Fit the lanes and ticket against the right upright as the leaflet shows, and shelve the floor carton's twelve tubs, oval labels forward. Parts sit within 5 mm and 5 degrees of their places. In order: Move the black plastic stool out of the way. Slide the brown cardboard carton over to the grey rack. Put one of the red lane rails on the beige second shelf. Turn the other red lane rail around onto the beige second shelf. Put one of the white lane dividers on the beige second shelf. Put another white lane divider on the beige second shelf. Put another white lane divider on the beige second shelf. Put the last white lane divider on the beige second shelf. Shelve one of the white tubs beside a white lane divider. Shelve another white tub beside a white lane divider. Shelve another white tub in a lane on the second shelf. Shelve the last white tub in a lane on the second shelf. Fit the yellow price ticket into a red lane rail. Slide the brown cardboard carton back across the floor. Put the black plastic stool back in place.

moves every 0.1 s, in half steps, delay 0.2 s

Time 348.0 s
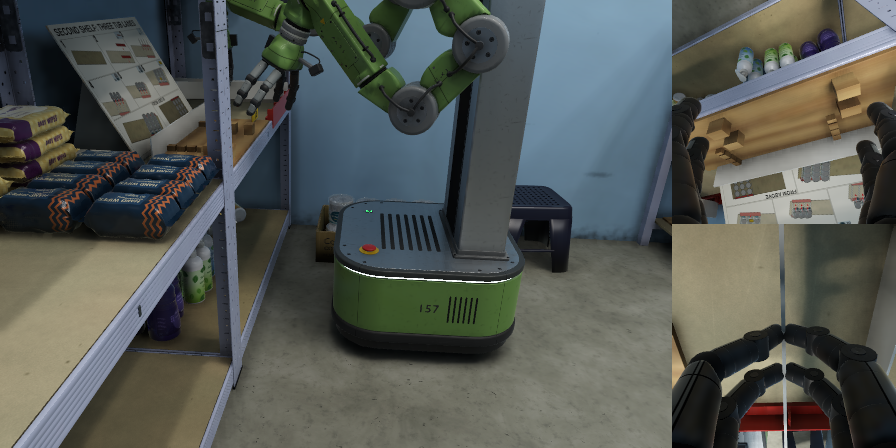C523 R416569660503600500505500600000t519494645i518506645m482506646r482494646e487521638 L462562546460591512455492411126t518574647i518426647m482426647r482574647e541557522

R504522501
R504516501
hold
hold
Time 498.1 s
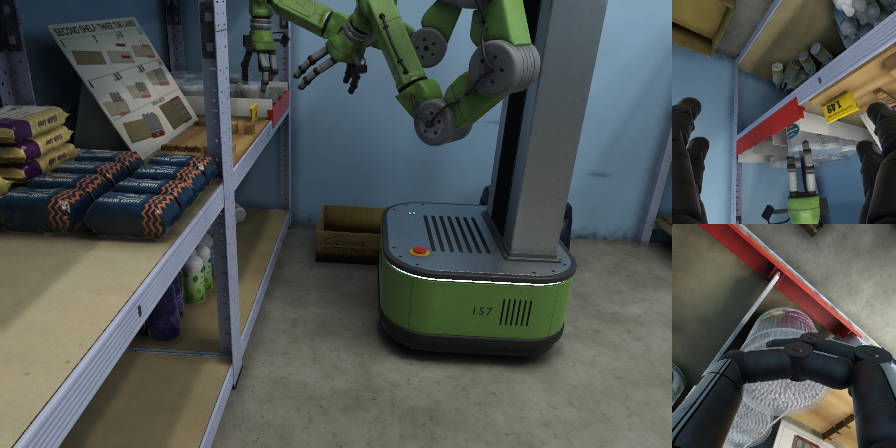C523 R446568649497600498560500420000t518527596i518497618m482549647r482450647e520526633 L494557596457578546417487445126t518574647i518426647m482426647r482574647e558565532

R503504500
R503502500
hold
hold
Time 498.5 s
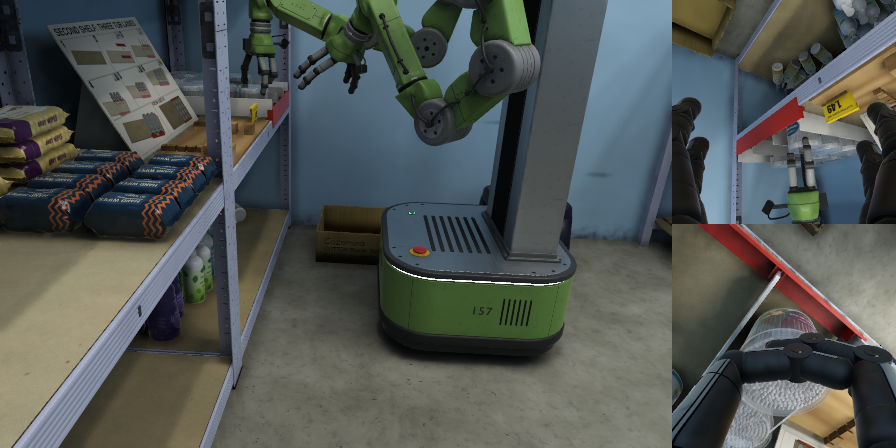C523 R446570649497600498560500420000t518527596i518497618m482549647r482450647e520528633 L494557596457578546417487445126t518574647i518426647m482426647r482574647e558565532

hold
Rt500501506m500508500r500494500
Rm500511499r500491500
Rt500502507m500513499r500490500
R501500498i500492490m500506499r500495499
Rm500498500r500501499
Rt500502508m500495501r500504500
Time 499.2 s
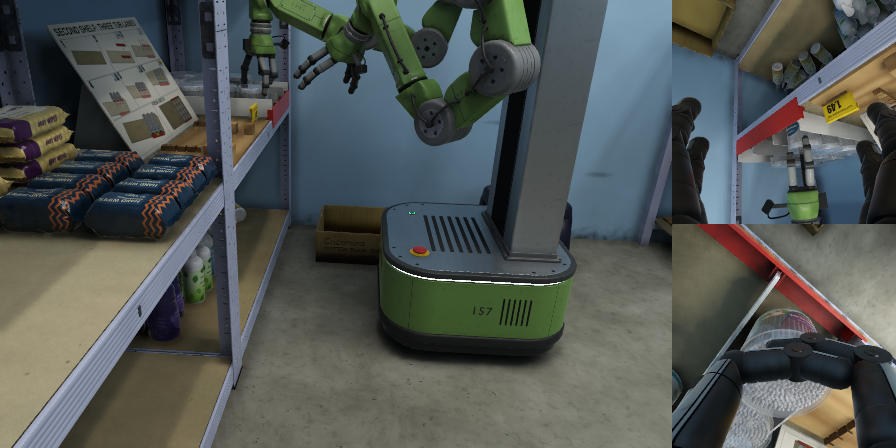C523 R446570649497600498560500420000t518527596i518497618m482558646r482443647e520528633 L494557596457578546417487445126t518574647i518426647m482426647r482574647e558565532

Rt500501506m500495501
Rt500500504i500491491r500502500
Rt500499503i500491491
hold
